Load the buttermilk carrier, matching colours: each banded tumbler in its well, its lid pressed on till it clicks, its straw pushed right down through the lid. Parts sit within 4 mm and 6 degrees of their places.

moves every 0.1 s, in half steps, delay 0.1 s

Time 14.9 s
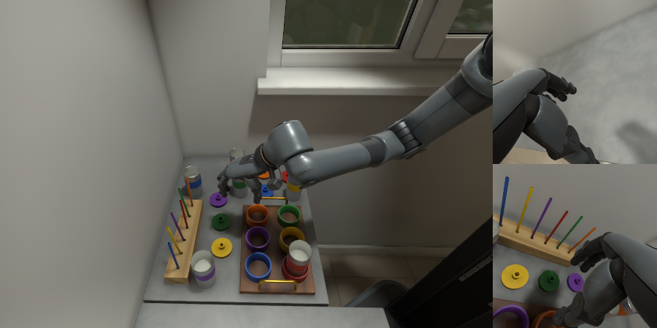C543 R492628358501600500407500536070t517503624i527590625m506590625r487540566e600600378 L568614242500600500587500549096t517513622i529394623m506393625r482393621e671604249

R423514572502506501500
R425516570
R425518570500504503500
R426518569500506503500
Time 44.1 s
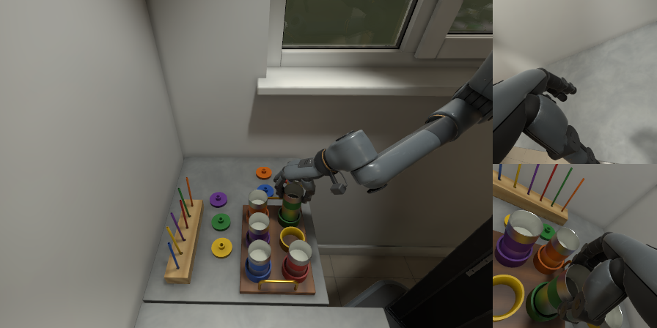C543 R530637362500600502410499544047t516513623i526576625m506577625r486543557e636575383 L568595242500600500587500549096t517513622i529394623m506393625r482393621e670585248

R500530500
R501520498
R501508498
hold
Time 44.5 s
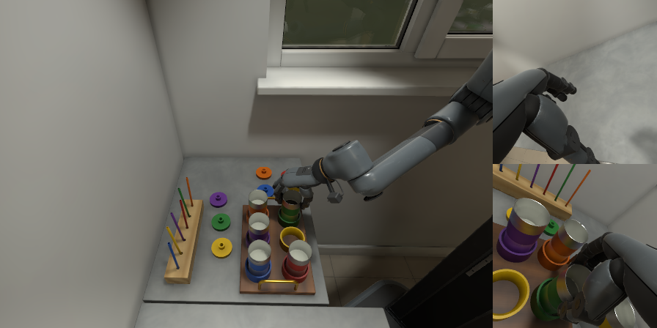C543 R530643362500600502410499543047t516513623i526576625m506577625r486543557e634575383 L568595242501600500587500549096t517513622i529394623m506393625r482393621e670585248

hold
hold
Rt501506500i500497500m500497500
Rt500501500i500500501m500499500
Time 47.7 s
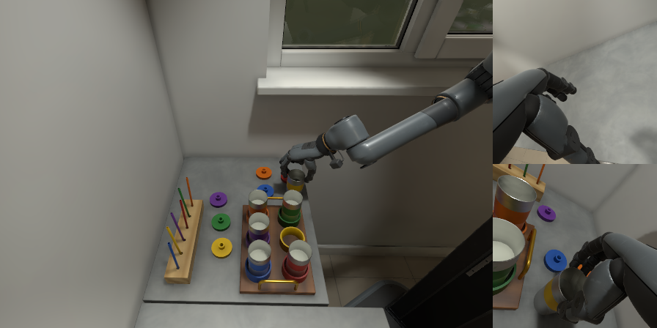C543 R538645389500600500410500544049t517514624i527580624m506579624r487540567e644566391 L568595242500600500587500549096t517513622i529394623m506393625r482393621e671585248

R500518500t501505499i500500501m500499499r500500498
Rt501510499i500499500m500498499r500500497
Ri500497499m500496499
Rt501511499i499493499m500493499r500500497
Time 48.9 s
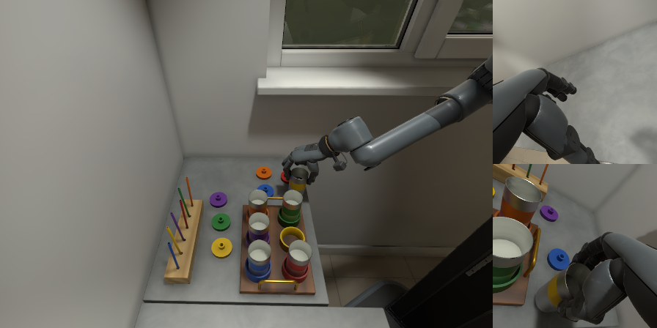C543 R540643386500600500410500543047t517515624i526579625m506578624r487541559e645566391 L568595242501600500587500549096t517513622i529394623m506393625r482393621e670586248

R543438429r500501498e542482480
R535444415e529486487
R527458406e508494496
R512478399e486514491
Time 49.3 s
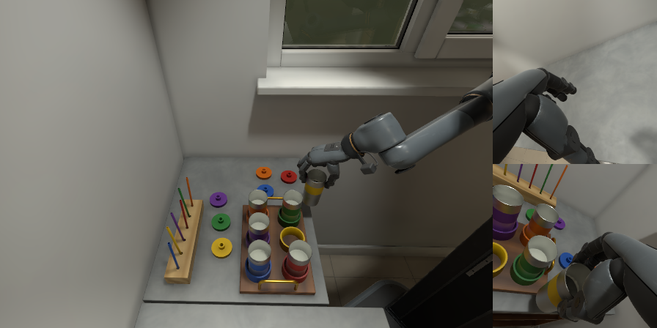C543 R548631370499600501410499544047t517515624i526579625m506579625r487542557e654562387 L568595242500600500587500549096t517513622i529394623m506393625r482393621e670586248

R492494398e458534494
R468502407e438550488
R447504423e427558472
R431508446e425554465
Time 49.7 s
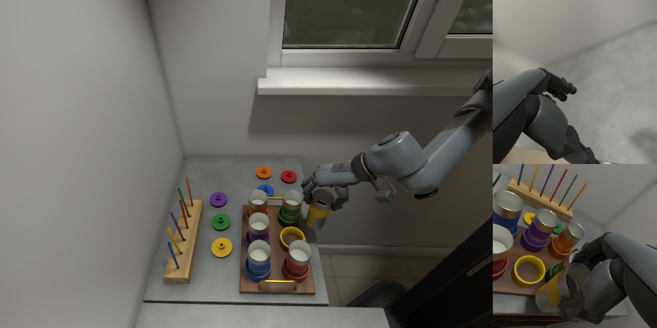C543 R545629349499600501410499544047t517515624i526579625m506578625r487542556e646568385 L568595242500600500587500549096t517513622i529394623m506393625r482393621e670585248

R425512465e427544469
R440512482e442528479
R461510494
R482506500
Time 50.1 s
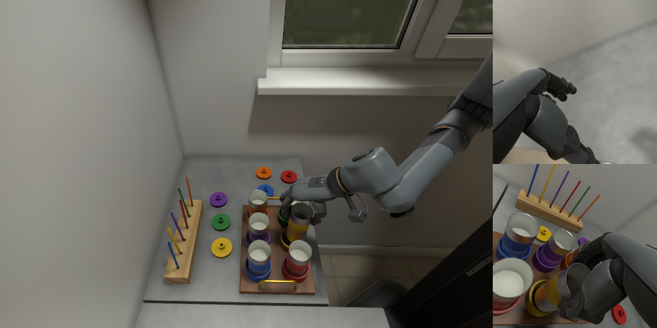C543 R531632342500600501410500543047t517515624i526579625m506579625r487542556e632578379 L568595242501600500587500549096t517513622i529394623m506393625r482393621e671585248

hold
hold
hold
Rt500512498r500501500
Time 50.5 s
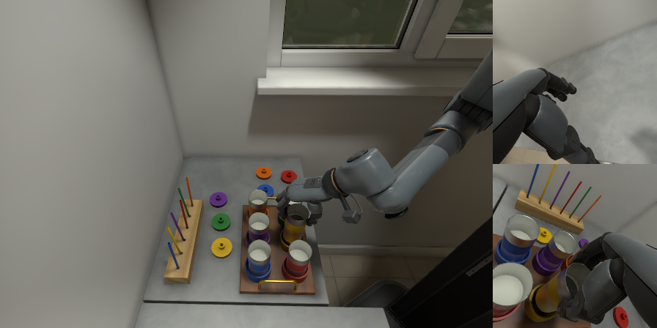C543 R530633342500600501410499543047t517515624i526579625m506579625r487542556e629579378 L568595242500600500587500549096t517513622i529394623m506393625r482393621e671585248

R500498500
hold
hold
R501506498501500498500
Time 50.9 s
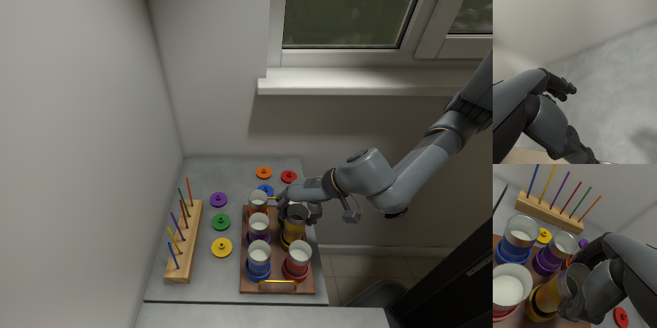C543 R530633342500600501410499543047t517515623i526579625m506579625r486543556e630579378 L568595242501600500587500549096t517513622i529394623m506393625r482393621e671585248

R501516498504500498500
R500530497504500498500
R500540497
R501540498
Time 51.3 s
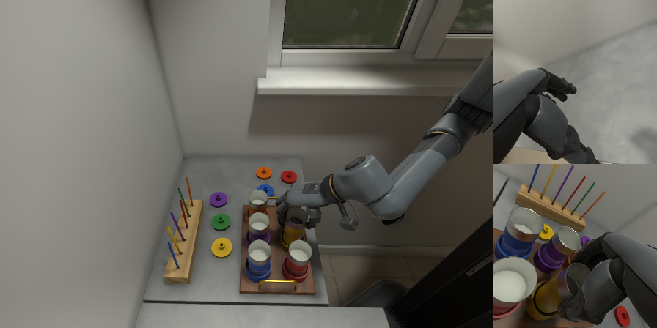C543 R530638342501600503410499543047t516515623i526579625m506579625r486543556e629579377 L568595242500600500587500549096t517513622i529394623m506393625r482393621e671585248

R502528501
R500512500500500500500
R500504500
hold
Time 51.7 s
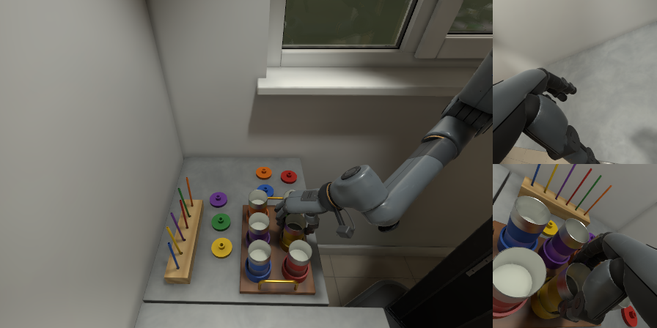C543 R530643342501600503410500543047t516515623i526579625m506579625r486543556e628580376 L568595242500600500587500549096t517513622i529394623m506393625r482393621e671585248

hold
Rt501511499i500495500
Rt500505500i500498500m500497500
R502500501t500499500i500501500m500501500
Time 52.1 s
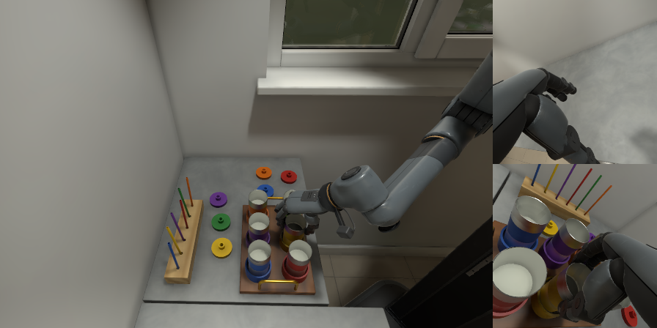C543 R530643342501600503410500543047t517515623i526579625m506579625r486543556e628580376 L568595242500600500587500549096t517513622i529394623m506393625r482393621e671585248

R502498501
Rt500499500i500502500m500502500
R500498500t500498500i500502500m500502500
R500494500t500497500i500503500m500503500
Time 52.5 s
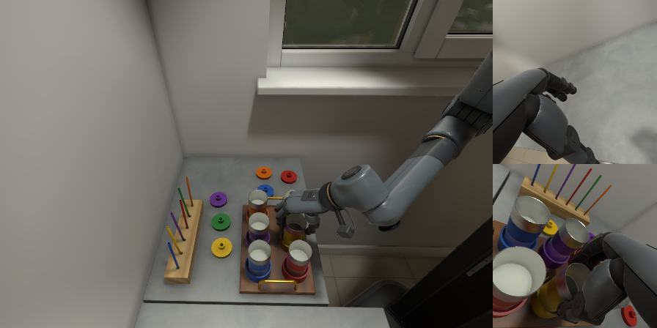C543 R530643342501600503410500543051t516513623i527581625m506580625r486543556e628580376 L568595242501600500587500549096t517513622i529394623m506393625r482393621e671585248

R500480500t500491500i501508500m500508500r500498504
R500468500r500499505
R500456500r500499505e499498507
R500450500m500502500r500499506e498498509
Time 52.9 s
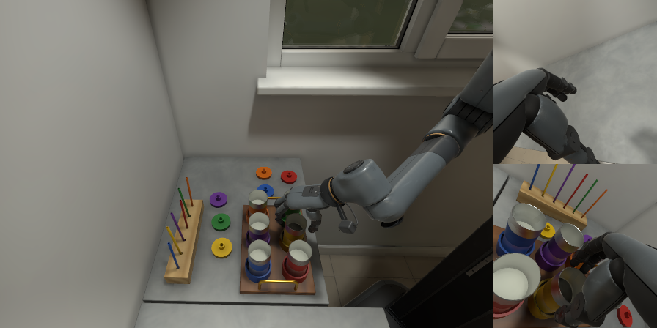C543 R530638342501600503410500543066t516505624i527588625m506588625r487542560e629580376 L568595242500600500587500549096t517513622i529394623m506393625r482393621e671585248

R500466500r500499505
Rr500499504
hold
Rr500500501
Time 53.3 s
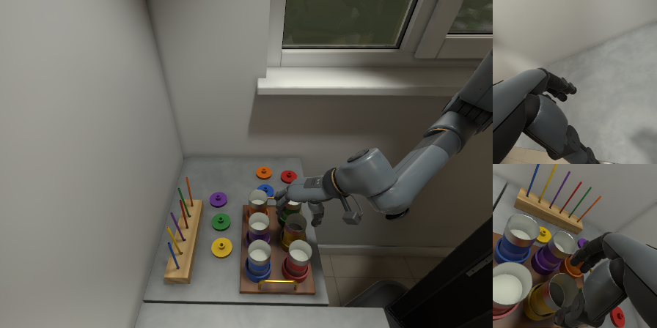C543 R530632342501600503410500543068t516504623i527589625m506589625r487540566e629579378 L568595242500600500587500549096t517513622i529394623m506393625r482393621e670585248

R500500503t500503500i500498500m500497500
R497496516t500509500i499493500m500492500
R497492536t500512500i499489500m500488500
R494488562t500512500i499489500m500488500
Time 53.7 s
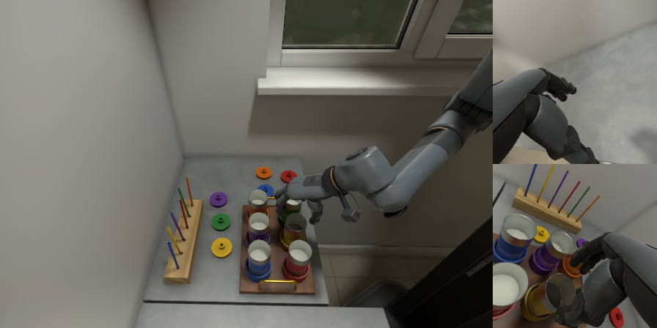C543 R530631344501600503410500543059t516509624i527585625m506584625r487540566e629579378 L568595242500600500587500549096t517513622i529394623m506393625r482393621e670585248

R490486585t500511500i499489500m500489500
R486490597i499495500m500495500
R483498600t500502500i500495500m500497500e506474546
R480508600499500502500t500502500e500474544
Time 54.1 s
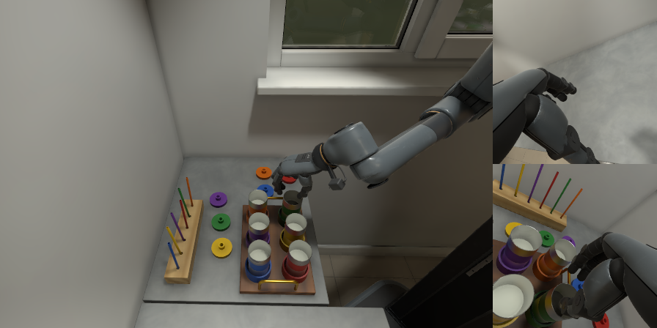C543 R527629363501600503410500543035t516521624i526573625m506572625r487540566e631575385 L568595242500600500587500549096t517513622i529394623m506393625r482393621e671585248

R477520598i500496499m500497499e498478537
R479530596i500499500m500499500e492482529
R478538593e487486525
R481546590e484490520
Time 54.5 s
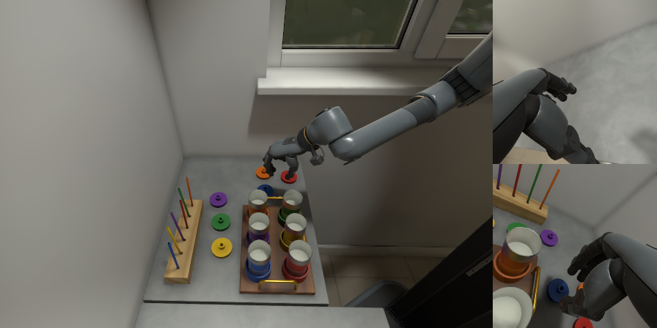C543 R522634384501600502410500543032t516522624i526570625m506570624r487540566e631570394 L568595242500600500587500549096t517513622i529394623m506393625r482393621e671585248

R482552586499500502500e479494516
R481558583e474498513
R481562580
R483560574
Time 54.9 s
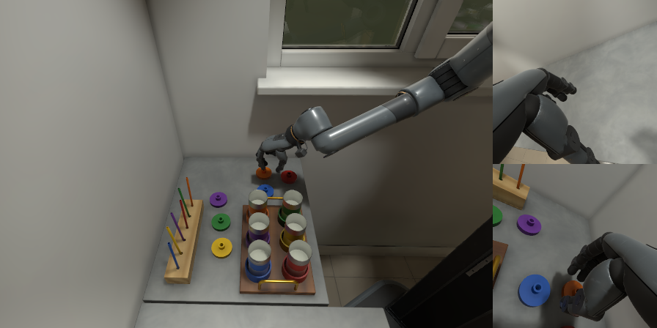C543 R518646402500600501410500543032t516522624i526571625m506571625r487540566e626568398 L568595242500600500587500549096t517513622i529394623m506393625r482393621e671585248

R484556567
R488544550499502502500
R492528532
R496512515
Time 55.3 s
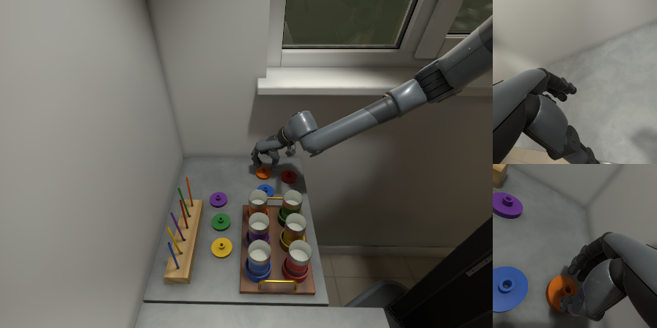C543 R515657415500600500410500544032t516522624i526571625m506571625r487541566e618570398 L568595242500600500587500549096t517513622i529394623m506393625r482393621e671585248

hold
hold
hold
R501512498t500503500i500496500m500497500
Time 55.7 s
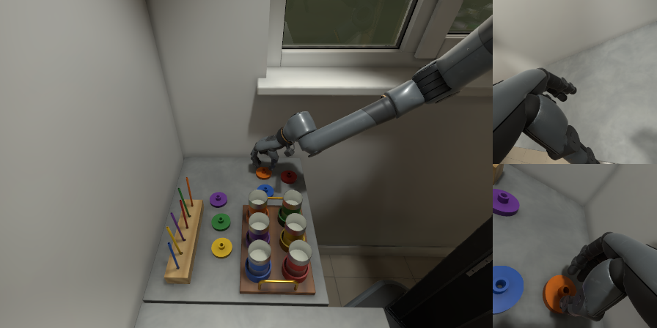C543 R514658416500600500410500544032t516522624i526571625m506571625r487541566e616570398 L568595242500600500587500549096t517513622i529394623m506393625r482393621e671585248

R501524498t500505500i499494500m500495500
R500528500503498500500i499494500m500495500
R500526500t500505500i499494500m500494500
R500516500500500500500t500504500i499494500m500494500
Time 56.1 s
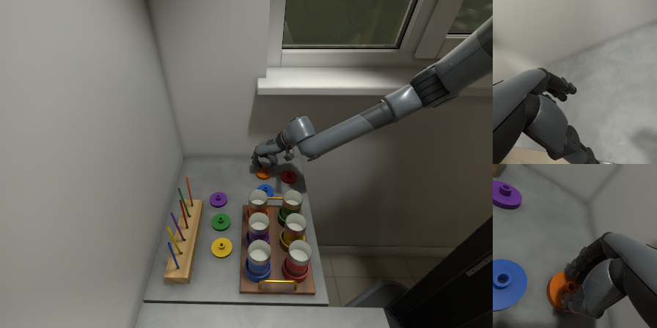C543 R514663416500600501410499543023t517526624i525565625m506566625r487541566e615572396 L568595242500600500587500549096t517513622i529394623m506393625r482393621e671585248

Rt500504500i499493500m500494500
Rt501505500m500494500
Rt501506500m500499500
Rt500505500
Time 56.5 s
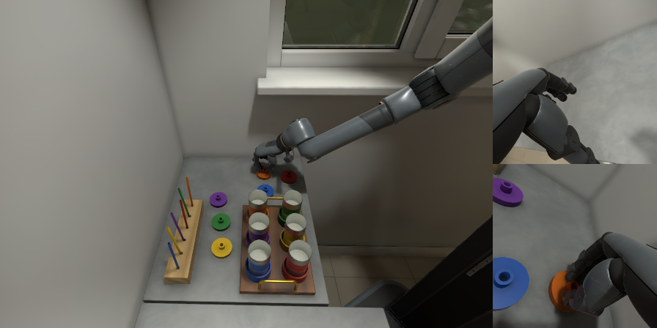C543 R514664416500600501410499543012t517530624i525558625m506560625r487540566e614573395 L568595242500600500587500549096t517513622i529394623m506393625r482393621e671585248

Rt500503499i500497499m500497499
Rt501508497i500494498m500494498r500500498
Rt501512496i499492497m500492497r500500497
R501500498t501513496i499492497
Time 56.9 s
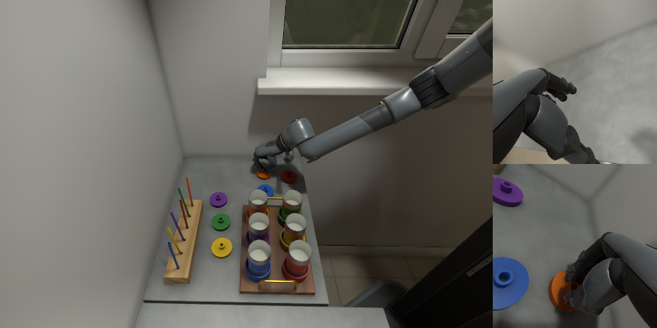C543 R514664416500600501410500543010t517532623i524557625m506559625r487541565e614573395 L568595242500600500587500549096t517513622i529394623m506393625r482393621e671585248

R501490496t501513496r500500497
R499476492r500500497
R493458477
R490444458r500500497
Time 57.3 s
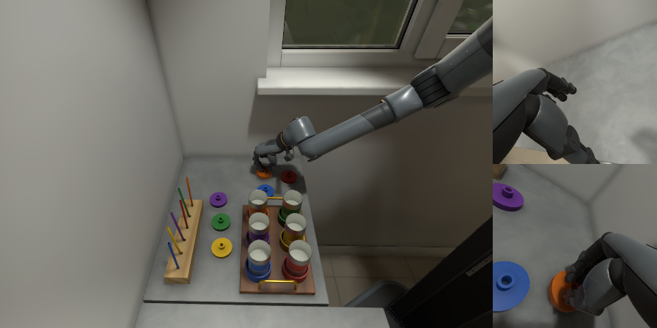C543 R514661415500600501410500544009t516532623i524556624m506558625r487541562e615572396 L568595242501600500587500549096t517513622i529394623m506393625r482393621e671585248

R487430443e517490511
R485422436e514490511
R484420431r500501498e506492508
R486422429e502496504
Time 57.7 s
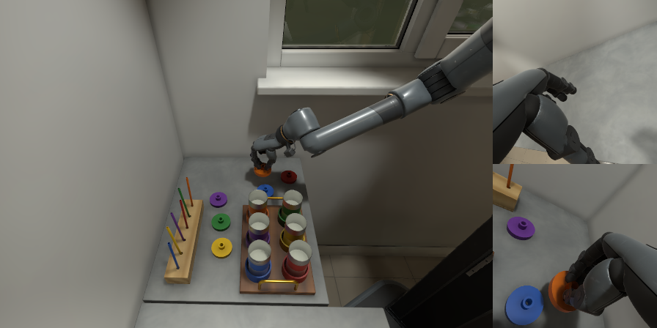C543 R511645402500600501410499544009t516532623i524556624m506558625r487541559e619570398 L568595242501600500587500549096t517513622i529394623m506393625r482393621e670585248

R487424427e497500500
R487428425t502513496r500501498e491506495
R489442416e483514486
R488464407e476520475
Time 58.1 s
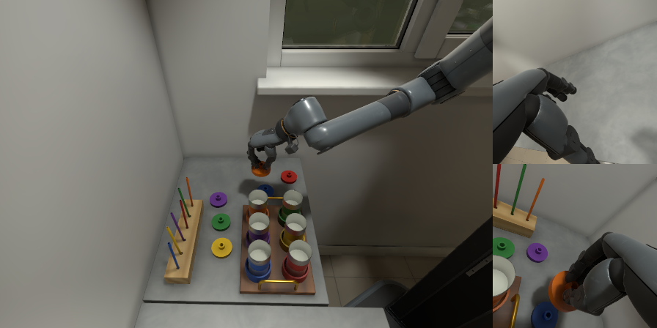C543 R509629386500600501410499544009t516532623i524556624m506558625r487542557e619570397 L568595242501600500587500549096t517513622i529394623m506393625r482393621e671585248

R489492406e474526466
R489510409e473526463
R493516430
R495514455
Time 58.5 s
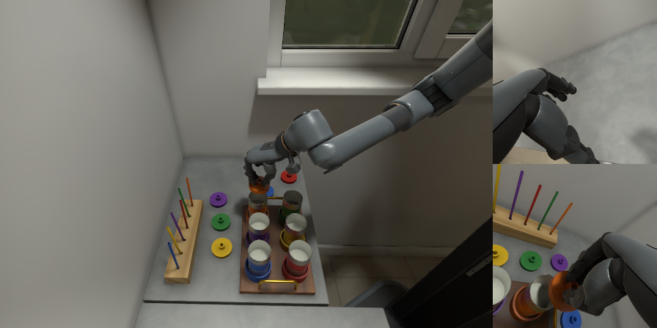C543 R506628366500600501410499543009t517532623i524556624m506558625r486542556e613575391 L568595242501600500587500549096t517513622i529394623m506393625r482393621e670585248

R499510479
R501502493497500500500
hold
hold
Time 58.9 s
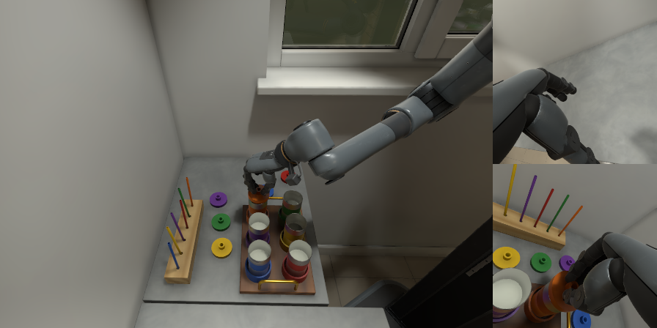C543 R506629362500600500410500544009t517532623i524556624m506558625r486542556e611577388 L568595242500600500587500549096t517513622i529394623m506393625r482393621e671585248

R499508502503500500500
R497516500
R498520499
R500520500
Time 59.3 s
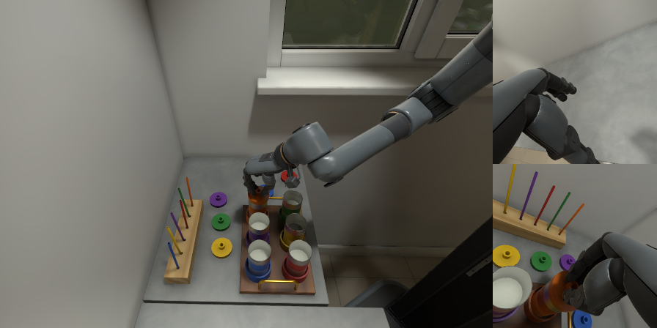C543 R506632362500600502410499544009t517532623i524556624m506558625r486542556e611577387 L568595242500600500587500549096t517513622i529394623m506393625r482393621e670585248

R500522500
R500524500
R502530501
R502538501
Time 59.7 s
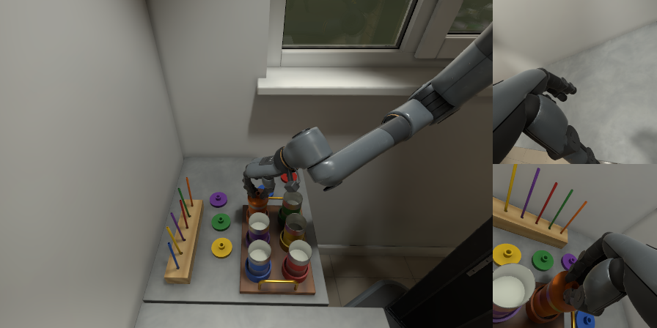C543 R506634362499600502410498543008t516533623i524556624m506559625r486542556e611578386 L569595242500600500587500549096t517513622i529394623m506393625r482393621e670585248

R500540500
R500538500
R499530502
R500522503
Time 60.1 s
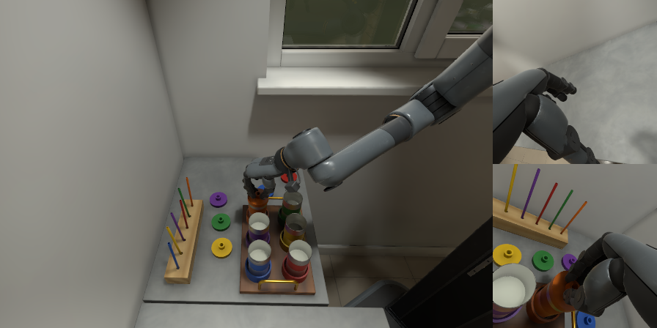C543 R506634362499600501410498543008t516532623i524556624m506559624r486542556e610578386 L569595242500600500587500549096t517513622i529394623m506393625r482393621e671585248

R502514501
R502506501
R502504501
hold
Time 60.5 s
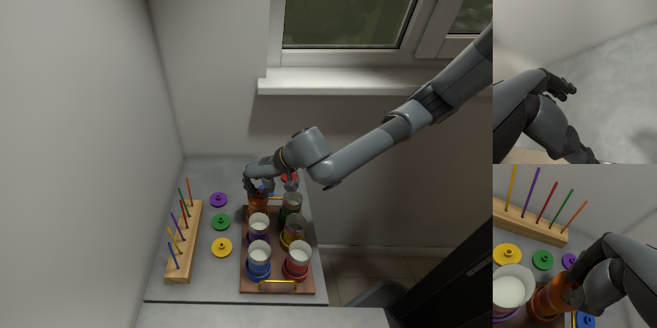C543 R506634362500600501410499543008t516532623i524556624m506559625r486542556e611578386 L568595242500600500587500549096t517513622i529394623m506393625r482393621e670586248

hold
Rt501506499i500496499m500496499
R500502500t499500500i500499500m500499500
Rt500499500i500501500m500501500
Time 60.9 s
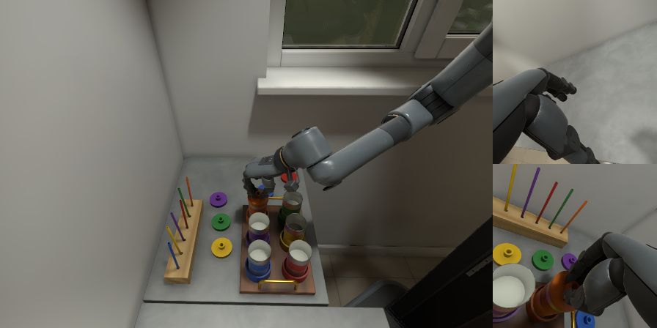C543 R506634362500600501410499543009t516532623i524556625m506559625r486542556e611578386 L568595242500600500587500549096t517513622i529394623m506393625r482393621e670585248

R502500501t500499500i500502500m500502500
R502486501t500498500i500503500m500503500
R502472504t500497500i500503500m500503500e500492513
R507466516500498500500t500491500i501512500m500510500r500499504
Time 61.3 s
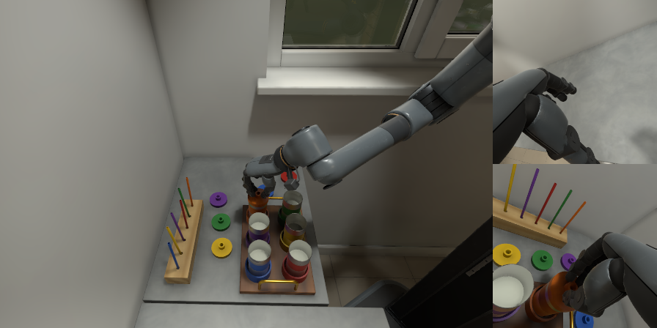C543 R506632362500600501410499544014t516530623i525559625m506561625r486542556e611578386 L568595242501600500587500549096t517513622i529394623m506393625r482393621e670585248

R518474535500496500500t501492500r500498506
R526496557500494500500t501495500r500498508
R529516575500492500500
R524540579500490500500r500500504
